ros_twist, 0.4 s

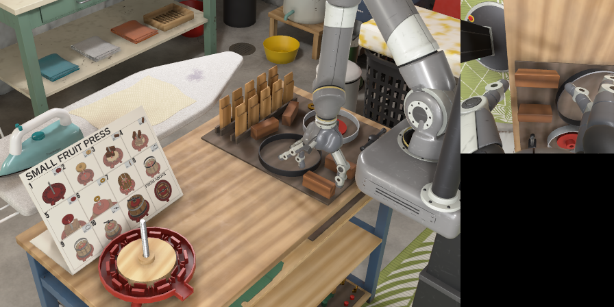R 385 -44 80, 0 0 -100, 100 5 0, 112, tips 0 -69 176, 30 123 159, 0 67 178, -30 124 157. Base. Camera -435 1197 1266, 55 -57 -61, -72 -69 0

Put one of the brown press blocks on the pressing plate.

twist: {linear: {x: 0.001, y: 0.002, z: -0.064}, angular: {x: 0.00, y: 0.00, z: 0.00}}
gripper: {position: 0.090}
thumb: {thumb_x: 0.000, thumb_y: 0.029, thumb_z: 0.000}
index: {index_x: 0.000, index_y: 0.000, index_z: 0.000}
middle: {middle_x: 0.000, middle_y: -0.030, middle_z: -0.001}
ring: {ring_x: 0.000, ring_y: 0.000, ring_z: 0.000}
cmd_vel: {linear: {x: 0.000, y: 0.000}, angular: {z: 0.000}}
